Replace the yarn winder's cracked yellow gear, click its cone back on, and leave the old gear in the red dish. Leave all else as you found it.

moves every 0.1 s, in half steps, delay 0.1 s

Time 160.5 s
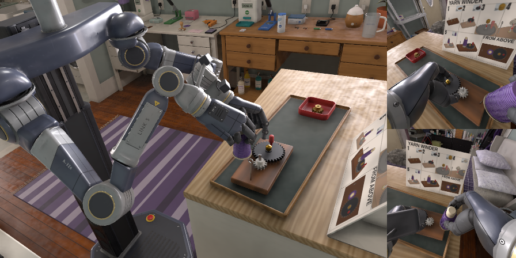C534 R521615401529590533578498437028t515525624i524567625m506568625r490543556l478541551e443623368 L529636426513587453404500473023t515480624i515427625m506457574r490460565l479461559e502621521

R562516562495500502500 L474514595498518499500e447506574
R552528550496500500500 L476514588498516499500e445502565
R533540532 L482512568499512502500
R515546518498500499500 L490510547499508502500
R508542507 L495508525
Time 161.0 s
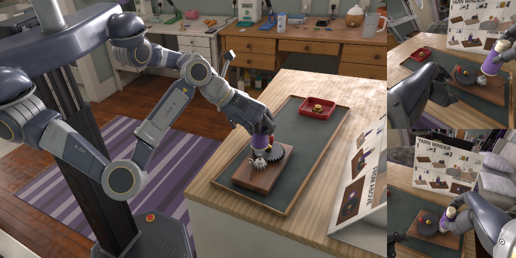C534 R532623412528591530578496437028t516525624i524567625m506568625r490543556l478541551e448621376 L524638445508586450401500485023t515480624i515427625m506457574r490460566l479461559e480623544

R506534506 L499506511502502501500
R504520505 L502504505
R502508505
hold
hold
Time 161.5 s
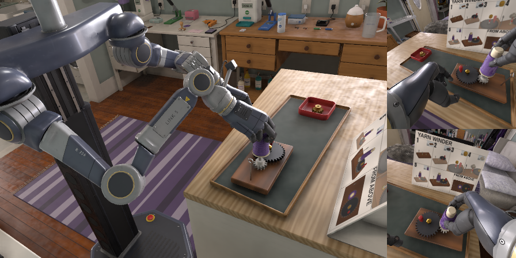C534 R533628413529591530578496437028t516525624i524567625m506568625r490543556l478541551e447623377 L523638445507587451401500486023t515480624i515427625m506457574r490460566l479461559e479623545

hold
hold
R500508504499500502500
R499516506
R500518504
R501516503
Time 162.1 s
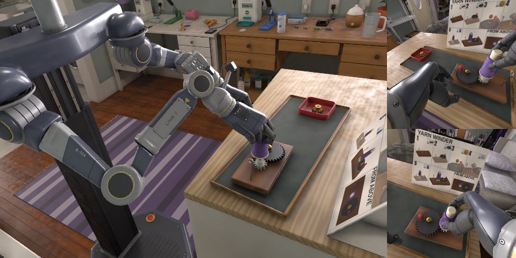C534 R532630413528591530578496437028t516525624i524567625m506568625r490543556l478541551e446624377 L523638445507587451401500486023t515480624i515427625m506457574r490460566l479461559e479623544

R501514503
R503514504
R503510504
hold
hold
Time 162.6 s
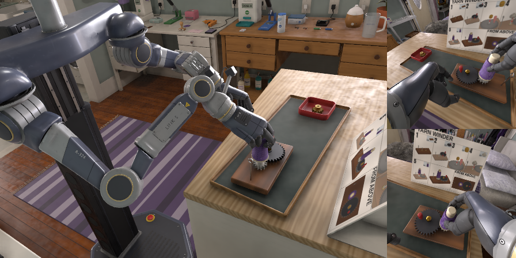C534 R532632413528591530578496437028t516525624i524567625m506568625r490543556l478541551e445626377 L523638445507587451401500486023t515480624i515427625m506457574r490460566l479461559e479623544

R500512504t504543480
R500520504e473516474
R501522503
R501520503
R501520503
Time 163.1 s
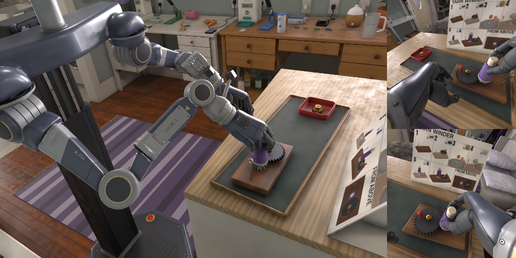C534 R532635413529591530578496438028t514525624i524567625m506569625r490543556l478541551e444627376 L523638445507587451401500486023t515480624i515427625m506457574r490460566l479461559e479622545

R501526503
R502532501
R502538501
Rt505544479i496476491m499480490
R501536503
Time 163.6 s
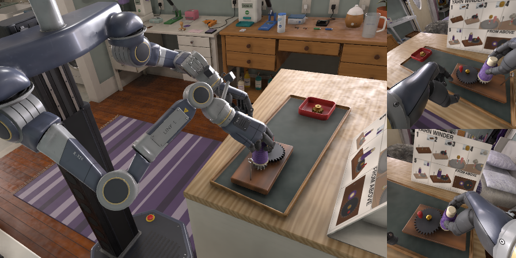C534 R532636413530590530578495438027t516525624i525567625m506569624r490543556l478541551e443628376 L523638445507587451401500486023t515480624i515427625m506457574r490460566l479461559e479622544

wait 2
R503526504
R503518504
R503510502
R501502503
R501498503
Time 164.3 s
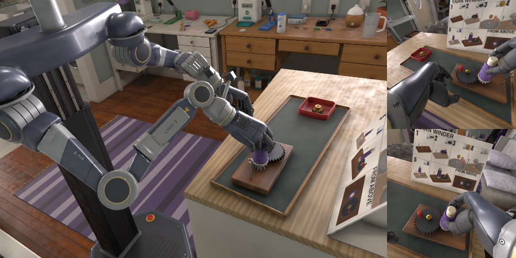C534 R532635413529591530578496438027t515525624i525567625m506569624r490543556l478541551e444627377 L523638445507587451401500486023t515480624i515427625m506457574r490460566l479461559e479622544

R501496503
hold
R501496503
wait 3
R501500503t503524493i498488497m500489497
R501502503t501500500i500499500m500499500
Rt500499500i500501500m500501500
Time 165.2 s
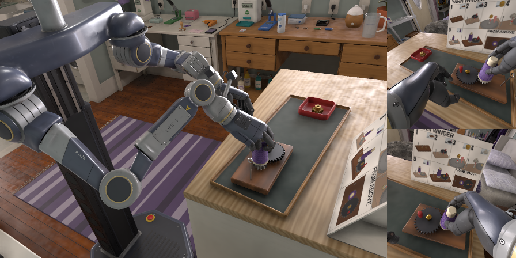C534 R532635413528591530578496437028t515525624i525568626m505569625r490543556l478541551e444627377 L523638445507587451401500486023t515480624i515427625m506457574r490460566l479461559e479622545

R501504503499500502500t500498500i500503500m500503500
Rt500497499i500503499m500504499
Rt500492500i499507500m500508500r500499502l500499501
Rt500485500i499514500m500515500r500497503l501497503
Rt500488500i499512500m501511500r500499505l501498505
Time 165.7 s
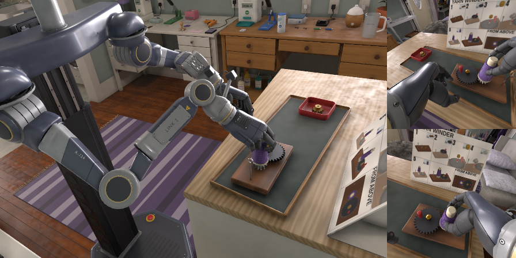C534 R532635413528591529578496437042t515518624i525574625m505577625r490542557l478541551e444627377 L523638445507587451401500486023t515480624i515427625m506457574r490460566l479461559e479622545

Rt500494500m501505500r500499503
R501500503r500501505
R499488502r500499505l500501503
R497472498l500500504
R494456494r500500502l500500502
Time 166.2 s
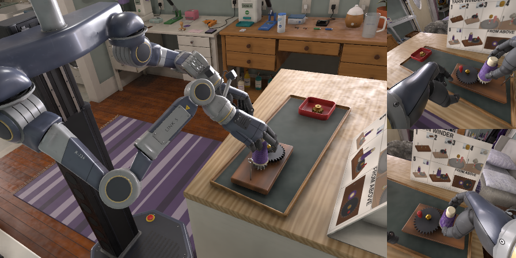C534 R532633412528591529578496437060t515509624i524584625m506585625r490541564l479540557e445626377 L523638445507587451401500486023t515480624i515427625m506457574r490460566l479461559e479622545

R491446492r500500501l500500501e494486465
R479442488e491486458
R464446482l501500501
R443456475
R427468471
